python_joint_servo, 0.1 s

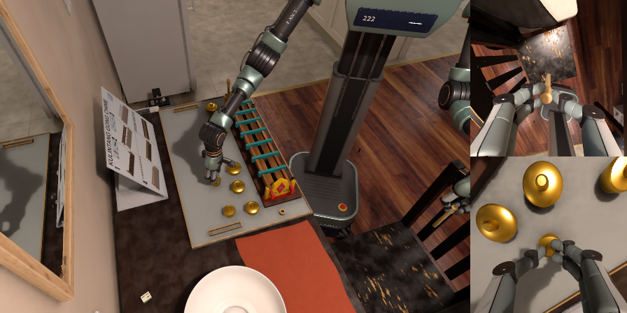R joints 22 28 43 27 -69 -12, 468 -508 801, 0 -1 -100, 99 -17 0, 6, tips 0 -13 146, 12 11 146, -12 11 146. L joints 24 3 82 3 -106 100, 543 259 967, 0 0 -100, 18 -98 0, 6, tips 0 12 145, 12 -12 146, -12 -11 146. Torso joints 875. Base. Camera 1152 -278 1800, -62 -14 -77, -21 98 0
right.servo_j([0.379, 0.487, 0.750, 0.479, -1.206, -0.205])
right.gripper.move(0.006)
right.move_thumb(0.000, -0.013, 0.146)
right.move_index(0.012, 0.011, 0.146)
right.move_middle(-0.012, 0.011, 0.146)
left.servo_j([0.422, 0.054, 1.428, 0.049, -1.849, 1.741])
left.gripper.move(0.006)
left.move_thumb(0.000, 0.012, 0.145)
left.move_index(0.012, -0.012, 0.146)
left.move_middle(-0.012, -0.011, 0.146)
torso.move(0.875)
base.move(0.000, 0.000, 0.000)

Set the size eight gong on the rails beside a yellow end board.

right.servo_j([0.353, 0.500, 0.815, 0.489, -1.244, -0.184])
right.gripper.move(0.000)
right.move_thumb(0.000, 0.003, 0.139)
right.move_index(0.012, 0.004, 0.143)
right.move_middle(-0.012, 0.002, 0.142)
left.servo_j([0.422, 0.054, 1.429, 0.049, -1.850, 1.741])
left.gripper.move(0.000)
left.move_thumb(0.000, -0.001, 0.139)
left.move_index(0.012, -0.001, 0.141)
left.move_middle(-0.012, 0.000, 0.141)
